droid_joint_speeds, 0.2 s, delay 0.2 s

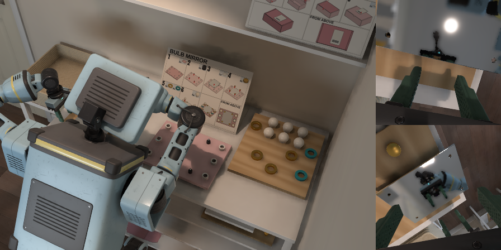R joints 133 5 -76 99 -70 76 23, 367 137 186, -20 42 -88, -93 21 31, 110. L joints 117 84 -71 130 102 -93 -44, 379 349 90, 1 -14 -99, -100 2 -1, 50. Torso joints 284. Base. Camera -599 -676 1470, 62 27 -74, 42 -91 2

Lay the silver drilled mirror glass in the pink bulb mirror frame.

[0.19, -0.23, -0.12, -0.16, -0.10, 0.26, -0.29, 0.00, 0.02, 0.00, 0.02, 0.00, 0.03, -0.03, 0.01, 0.55, -0.011, 0.000, 0.000, 0.00]
